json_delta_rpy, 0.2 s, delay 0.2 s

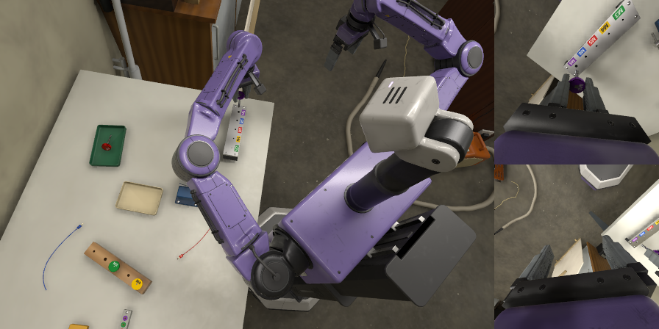R 367 -337 269, 0 0 -100, 0 100 0, 94. L 517 -74 140, 0 0 -100, 29 96 0, 29. Base. Camera 110 334 949, 24 -30 -92, -66 -75 7

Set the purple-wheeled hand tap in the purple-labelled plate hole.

{"left": {"position": {"x": 0.1, "y": -0.1, "z": -14.1}, "grip": 0.22}}
